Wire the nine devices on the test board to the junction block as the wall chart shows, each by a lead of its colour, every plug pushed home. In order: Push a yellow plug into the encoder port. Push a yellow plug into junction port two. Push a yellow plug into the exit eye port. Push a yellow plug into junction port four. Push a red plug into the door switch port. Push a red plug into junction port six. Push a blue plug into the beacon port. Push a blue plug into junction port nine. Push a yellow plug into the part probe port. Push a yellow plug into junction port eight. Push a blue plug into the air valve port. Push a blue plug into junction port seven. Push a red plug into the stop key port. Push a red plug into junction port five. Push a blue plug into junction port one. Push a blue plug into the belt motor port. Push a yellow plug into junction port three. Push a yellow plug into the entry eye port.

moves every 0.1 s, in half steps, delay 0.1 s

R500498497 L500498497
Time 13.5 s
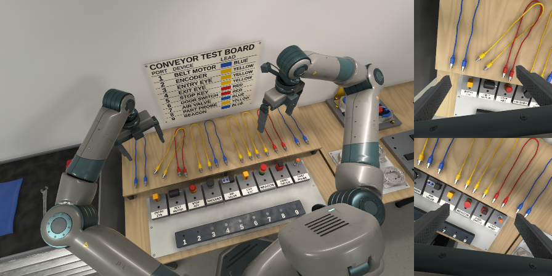C557 R549672375500600500585500553128e623643391 L426685360500600500585500553128e401641282

R500496497 L500496497
R500488497e497492502 L500488497e502492503
R500478497e497482502 L500478497e502482503
R500466497e497470502 L500466497e501470504
R499458496e497460502 L499458496e501462504
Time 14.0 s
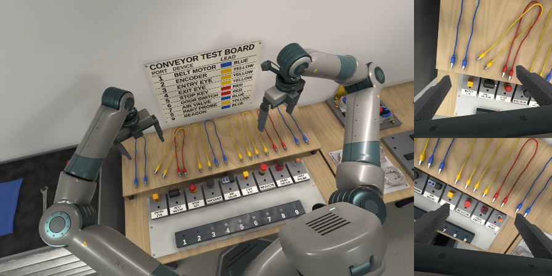C557 R549670376500600500585500553128e623642391 L426683360500600500585500553128e401640282

R500448497e497452502 L499448496e502452503
R500438497e496446501 L500438497e503446505
R500432497e493442500 L500432497e506442505
R499440496e494448502 L500438497e505448507
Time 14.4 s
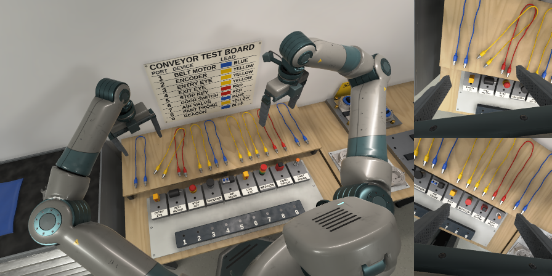C557 R550659376500600500585500553128e623631391 L425672360500600500585500553128e401629282

R499446496e496452501 L500446497e503452505
R500452497e497456502 L500454497e501456504
R500450497e497454502 L500452497e501452504
R500444497e497450502 L500444497e502448503
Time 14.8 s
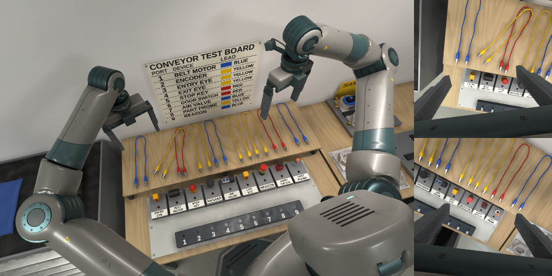C557 R549650376500600500585500553128e623622391 L425663360500600500585500553128e401620282

R500444497e497450502 L500444497e503450505
R500446497e497452502 L500446497e503452505
R500450497e497454502 L500450497e501454504
R500450497e497450502 L500448497e501452504
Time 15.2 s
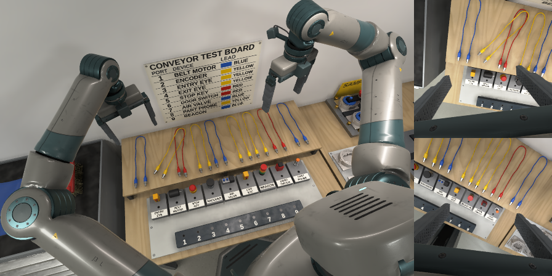C557 R550641376500600500585500553128e623613391 L426654360500600500585500553128e401611282

R499446496e497448502 L500446497e501448504
R499440496e496444501 L500442497e502446503
R499444496e496448501 L500444497e502448503
R500446497e496450501 L500446497e503450505
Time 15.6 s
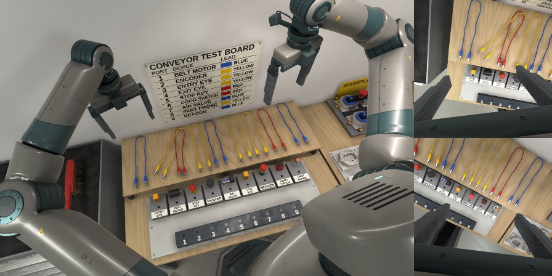C557 R549632376500600500585500553128e623606391 L425646360500600500585500553128e401604282

R500452497e497454502 L500450497e501454504
R500448497e497452502 L500448497e501452504
R500444497e497448502 L500444497e501448504
R500440497e497446502 L499442496e502446503
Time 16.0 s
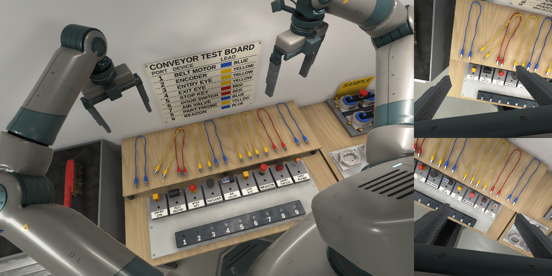C557 R549622376500600500585500553128e623594391 L426636360500600500585500553128e401592282

R500442497e497448502 L501442494e502446503
R501444494e497448502 L501444494e502448503
R499448496e497450502 L500448497e501450504
R499454496e500452503 L500454497e501454504
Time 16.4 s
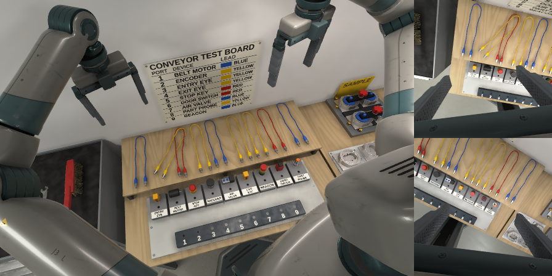C557 R549613375500600500585500553128e623585391 L426626360500600500585500553128e401583282

R500464497e500462503 L500466497e501462504
R500476497e498474501 L500476497
Re497492502
hold
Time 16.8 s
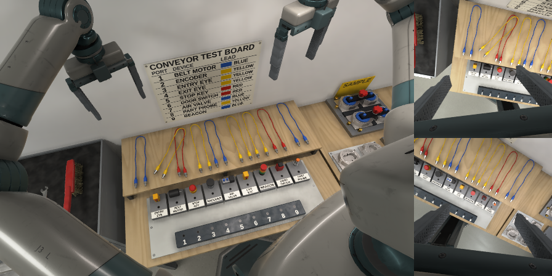C557 R549608375500600500585500553128e623580391 L426622360500600500585500553128e401578282

hold
hold
B500502495
B501508482
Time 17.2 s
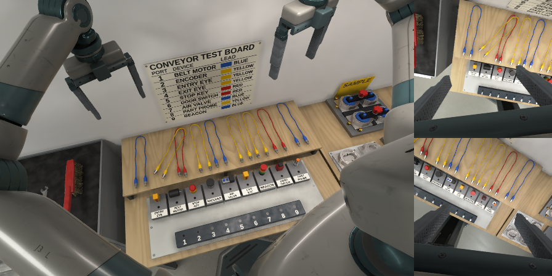C557 R550608376500600500585500553128e624579391 L426621361500600500585500553128e401577282

B502516465
B502523449
B503528439
B503531434
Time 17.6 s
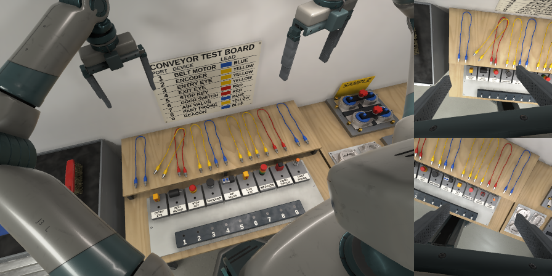C557 R560608371500600500591500541128e635579376 L435621373500600500591500541128e399577299

B504530434
B503527439
B503522450
B501515465
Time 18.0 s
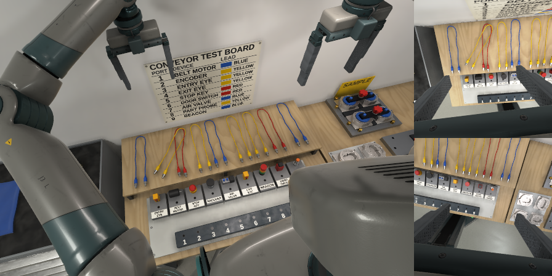C557 R570608362500600500597500524128e646579354 L448621386500600500597500524128e401577320

B501507483
hold
hold
hold
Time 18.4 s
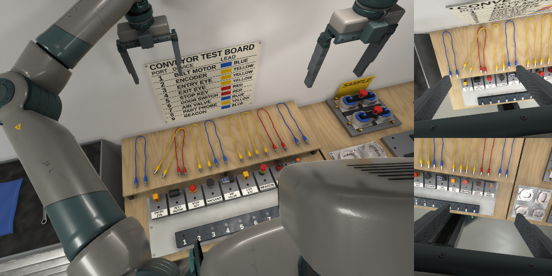C557 R573608361500600500598500521128e647579350 L451621389500600500598500521128e401577323

hold
hold
L504508495499500498460e505496504
L513520494497500500460e510488503
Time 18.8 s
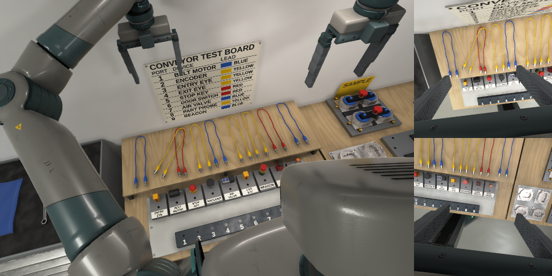C557 R573608361500600500598500521128e647579350 L451622389500600499598500521117e401577323

L524534493496500498460e511498509
L533544492494500499460e516512516
L540556491493500497460
L545564491492500499482
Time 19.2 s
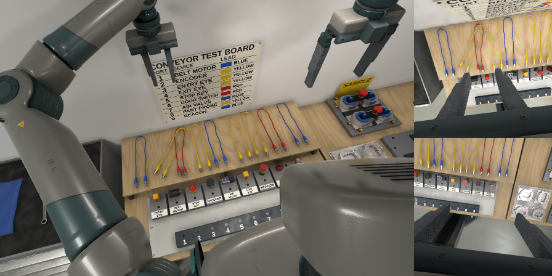C557 R573608361500600500598500521128e647579350 L456629388501600496598500521037e403578325

L549570490490502497500
L552576491490502497500
L555582488490500497500
L560586488489500498500
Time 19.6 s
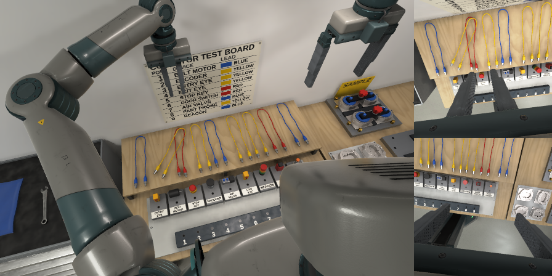C557 R573608361500600500598500521128e647579350 L464640387502600491598500520030e406583328

L561588486488500496500e542548536
L562590488488502496500
L564594487488500496500
L567596487488500496500
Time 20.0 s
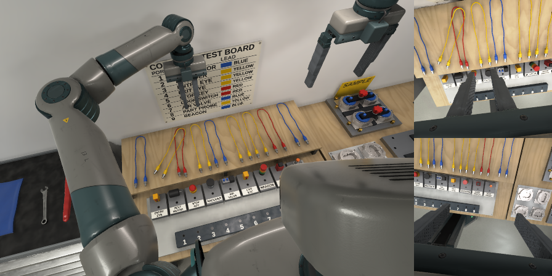C557 R573608361500600500598500521128e647580350 L476659385503598482598500520030e414594336

L567596487488500496500
L565598489488502496500
L565598489488502496500
L567596487488500496500e568566528
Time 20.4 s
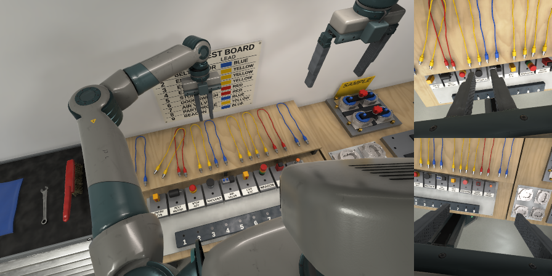C557 R573608361500600500598500521128e647579350 L488676383505596474598500519030e424606341

L567594487488500496500e567558522
L564594487489500498500e569562518
L561592486489500498500e573564517
L561588489490500497500e570574510
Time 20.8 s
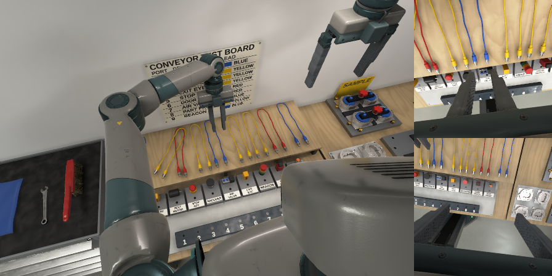C557 R573608361500600500598500521128e647579350 L500693381506594466598500519030e436616344

L558584489490500497500
L554580489492500499500
L552574491493498497500
L548570491493498497500
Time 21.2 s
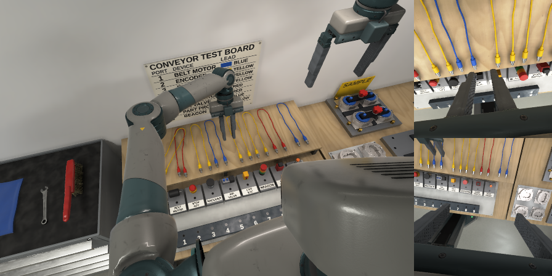C557 R573608361500600500598500521128e647579350 L509706380507592461598500519030e445626345

L542562490
L536554492496500498500
L530542494497500500500
L523534494
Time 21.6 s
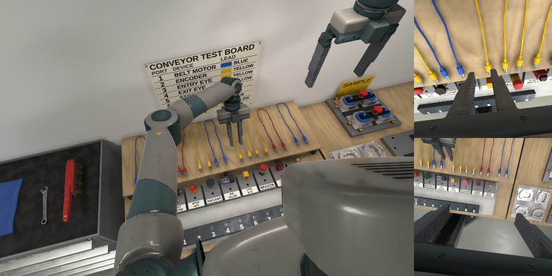C557 R573608361500600500598500521128e647579350 L517718379509590457598500520030e458635345

L514518495
L505508497500498500500
hold
hold
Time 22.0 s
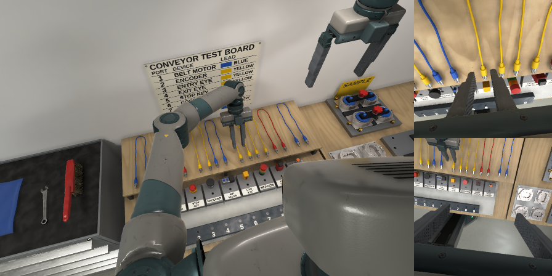C557 R573608361500600500598500521128e647579350 L519721379509590457598500521030e460637344

hold
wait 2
L498496494
hold
hold
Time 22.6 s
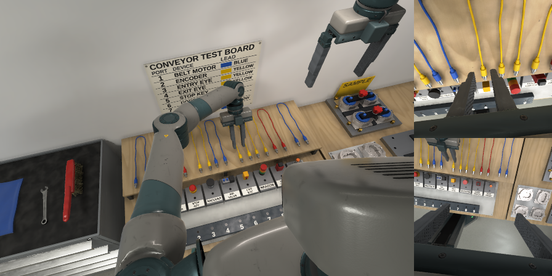C557 R573608361500600500598500521128e647579350 L519721379509590457598500521030e460637344

L497496495
hold
hold
hold
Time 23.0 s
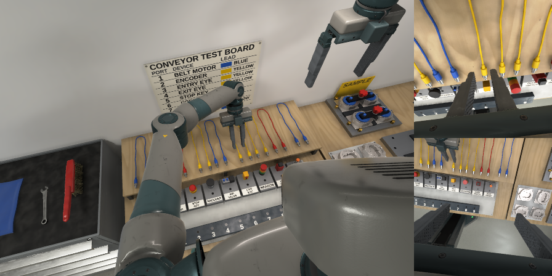C557 R573608361500600500598500521128e647579350 L519720379509590457598500521030e460637344

L501504484493500497500
L505512472488500496500
L507522461482500495500
L507528461482500495500
L506538467485500496500
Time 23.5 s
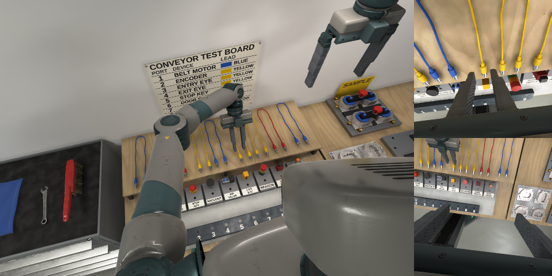C557 R573608361500600500598500521128e647579350 L520723374511586450598500521030e462641343

L504542471488500496500
L502536482
L499524488
L499510496
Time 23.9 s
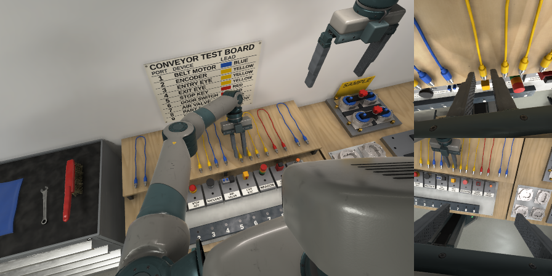C557 R573608361500600500598500521128e647579350 L521729371512582444598500521030e466646341

L499504496500500500500
hold
L498498497500500500470
hold
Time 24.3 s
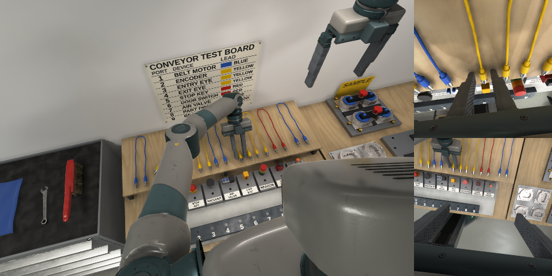C557 R573608361500600500598500521128e647579350 L521731370513582444598500521030e468647341

hold
hold
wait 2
L492480499510504503500e476480507
L484462499521508505500e439462514
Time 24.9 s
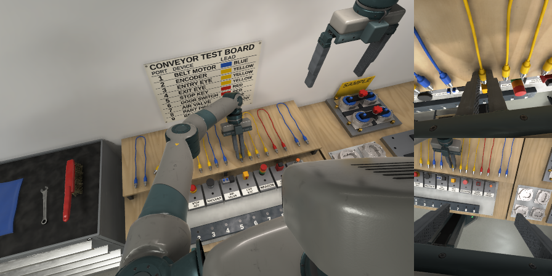C557 R573608361500600500598500521128e647579350 L521731370512582444598500521014e468647341

L471444501531514505500e408444515
L459436497535516505500
L450436491539518504500
L444440483542520505500
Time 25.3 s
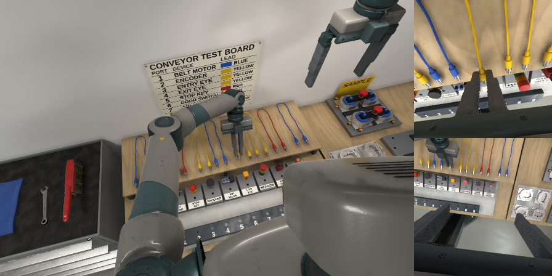C557 R573608361500600500598500521128e647579350 L516722371505592460599500513014e448635343

L442448477541520503500
L441456471541520503500
L440462466542518500500
L442466462543518499500
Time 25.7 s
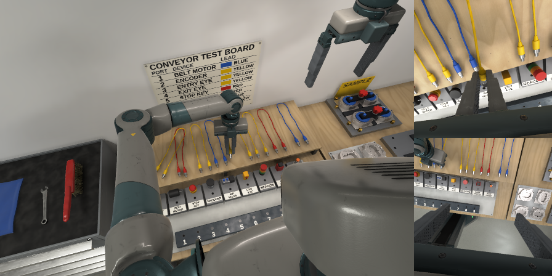C557 R573608361500600500598500521128e647579350 L506714367499599485600501501014e429626341

L446472462542520497500
L453478460541520496500
L458482461541520496500e428488463
L463486460543518495500
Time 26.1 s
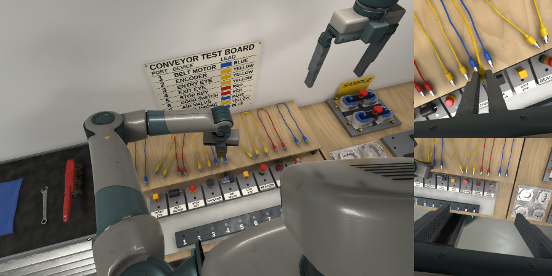C557 R573608361500600500598500521128e647579350 L498710362501600509600500491014e417623336

L468492461541518493500
L473498458541520493500
L476506456542520490500
L478512452544520489500
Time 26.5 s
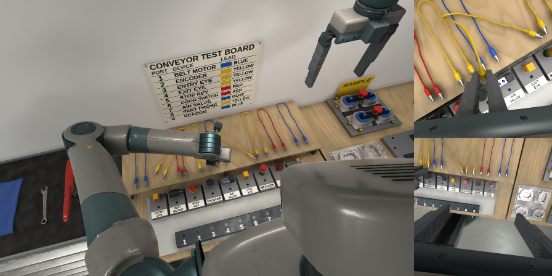C557 R573608361500600500598500521128e647580350 L492708356507594533598500479014e405624328

L480520451542518487500
L484526445542518487500e440578410
L487534443543518485500e444584395
L491546438543518485500e445588382
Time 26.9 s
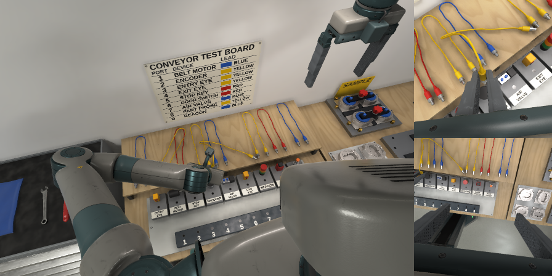C557 R573608361500600500598500521128e647579350 L488711348518582554595500468014e394636315

L494566439539516485500e453590377
L493586441534516486500e465584380
L496598452528514488500e479572400
L495596462520512491500e491558424
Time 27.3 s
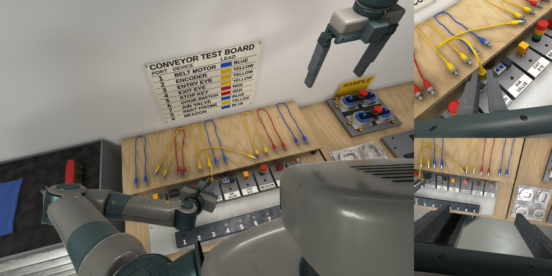C557 R573608361500600500598500521128e647579350 L487724336532564570591500458014e385655290

L498566477513508494500
hold
hold
hold
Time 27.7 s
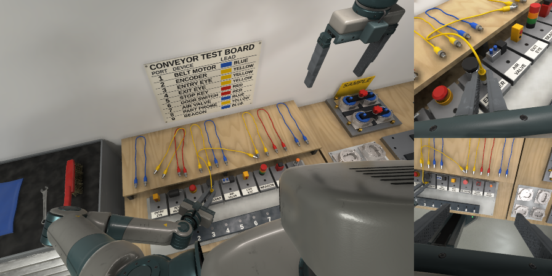C557 R573608361500600500598500521128e647580350 L486735332537557573589500454014e385660284

hold
hold
hold
L502500499
L503500500
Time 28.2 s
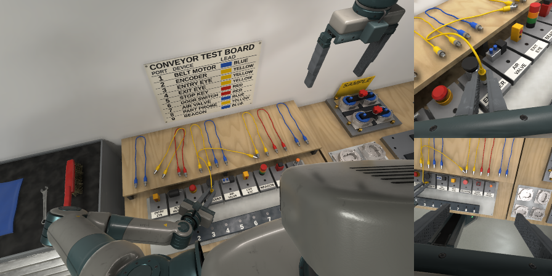C557 R573608361500600500598500521128e647580350 L486735333538557573589500454014e385660284

hold
hold
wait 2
L500502500
L500506500
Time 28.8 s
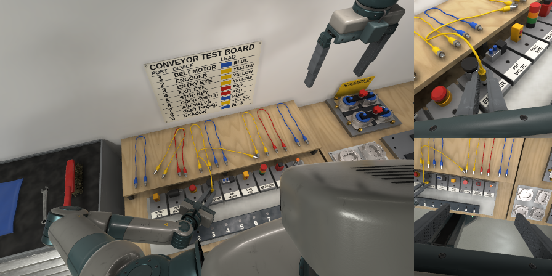C557 R573608361500600500598500521128e647580350 L487735333538557573589500454014e385660284

L500510500
L502512499
L502514499
L500512497
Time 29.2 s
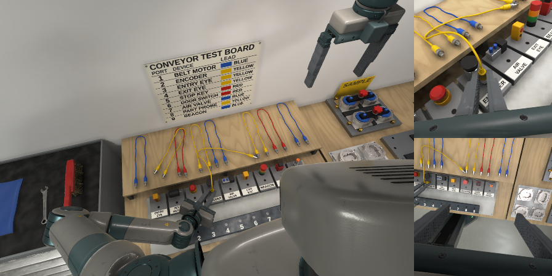C557 R573608361500600500598500521128e647580350 L487737333538557573589500454014e386661284

L500514497
L499516498
L499518498
L499520498
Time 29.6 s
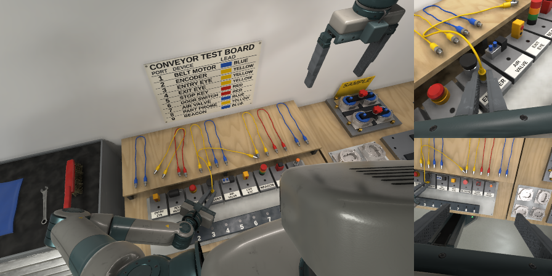C557 R573608361500600500598500521128e647580350 L487739333538556573589500454014e386662283

L499520498
hold
hold
L499508498e503494515
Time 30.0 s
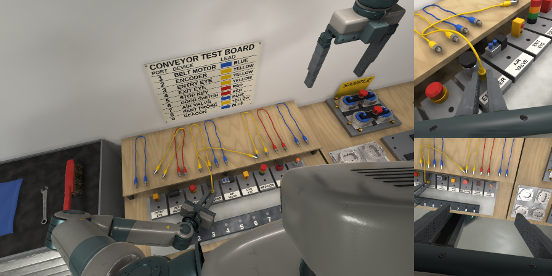C557 R573608360500600500598500521128e647580350 L487740333538555574589500454014e386663282

L499502498
L500498497
L500494497
hold
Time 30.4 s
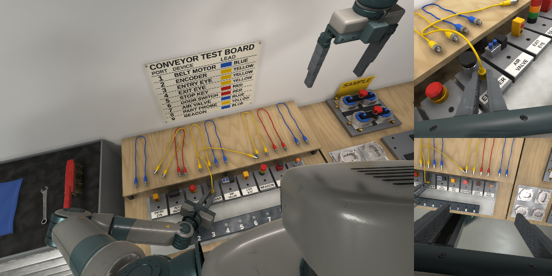C557 R573608361500600500598500521128e647580350 L487740333538557573589500454014e386663284

hold
hold
L500498497
hold
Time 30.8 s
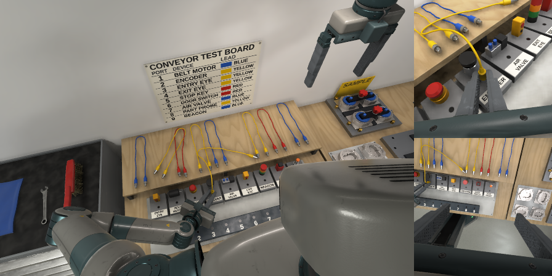C557 R573608361500600500598500521128e647579350 L487740333537558573589500454014e387662284

L500498497500500500500
hold
L500498497500500500500
hold
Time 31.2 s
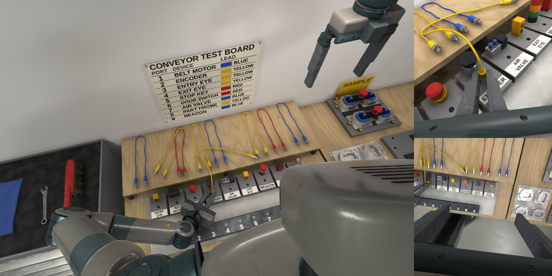C557 R573608361500600500598500521128e647579350 L487740333537558573589500454014e387662284

hold
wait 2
L500498497500500500514
L500498497500500500510
hold
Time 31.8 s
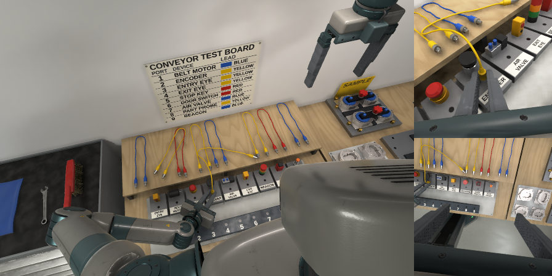C557 R573608361500600500598500521128e647579350 L487740333537558573589500454028e387662284

hold
L499490498498498501500
L497470495494494502500
L495450493488488504500
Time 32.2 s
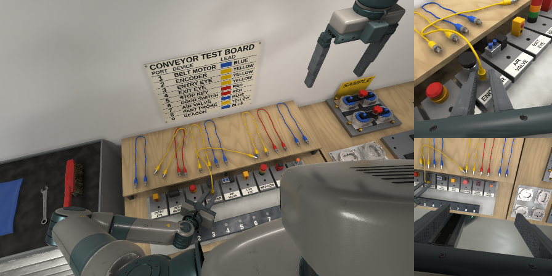C557 R573608361500600500598500521128e647579350 L487739333537558573589500455024e387662284

L494442492481480508500e508480539
L499438498475476510507e522482560
L505436511471470511500e542486581
L513434525468466510500e556488595
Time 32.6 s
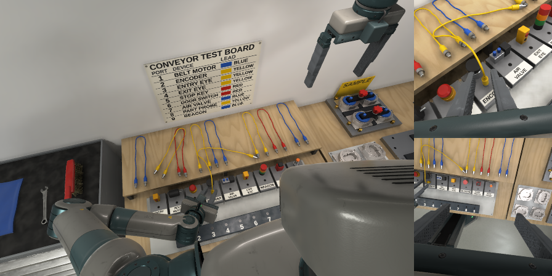C557 R573608361500600500598500521128e647579350 L486728333524570568595499468031e389659293

L518432536467462508500e573486608
L523436543466460507500e582480611
L528446547465458505500
L530456547463456504500
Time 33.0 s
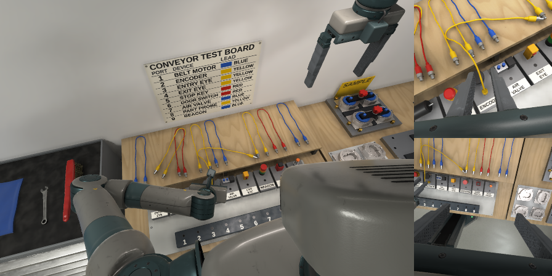C557 R573608361500600500598500521128e647579350 L490717340506583556600499491031e402656311

L535466546461454500500
L538474544462452498500
L541482545461450493500
L544488542462450490500e571496546
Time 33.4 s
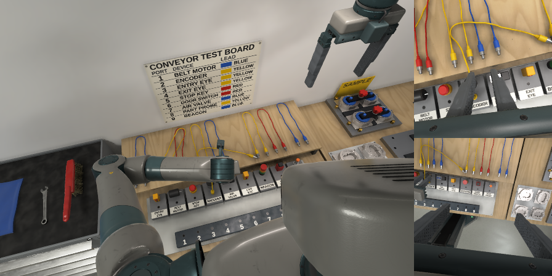C557 R573608361500600500598500521128e647579350 L495713348494593537599500516031e413655320

L547494543462450488500e561482545
L549498542465452485500e554474543
L550502543467452484500e549484532
L551506542469450480500
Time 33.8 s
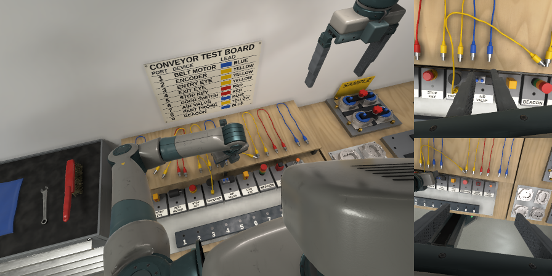C557 R573608361500600500598500521128e647579350 L505712357494599510588500548031e427652330

L551508542470450477500
L553512541473452475500
L551514542477454474500
L550516541480456475500
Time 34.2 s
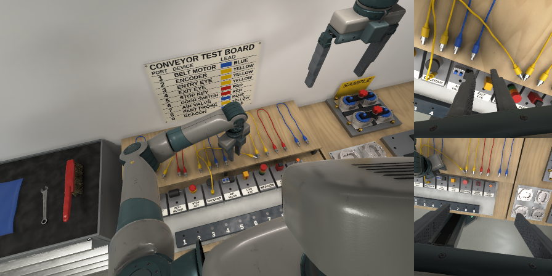C557 R573608361500600500598500521128e647579350 L514714364505600493572501569031e433654331

L549516539482458474500
L547518536484462474500
L542518532487466475500
L536516526491472480500e524534486
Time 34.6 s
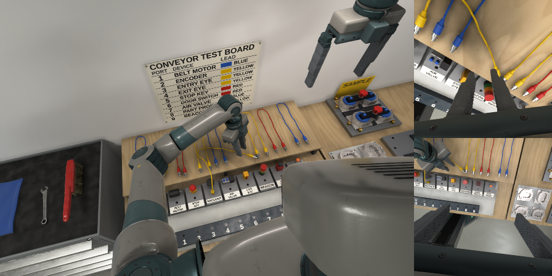C557 R573608361500600500598500521128e647579350 L522717371523596485553501585031e439659330

L527514521493478483500
L519510513496484488500
L510506508
hold
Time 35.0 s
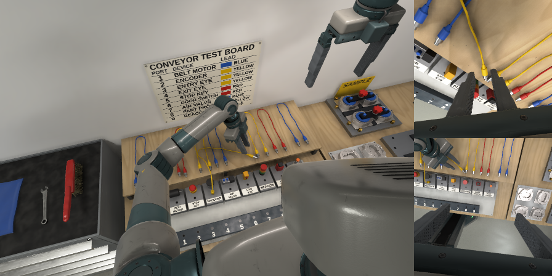C557 R573608361500600500598500521128e647579350 L527720375534593484541501591031e442665328

L499498498
hold
hold
hold
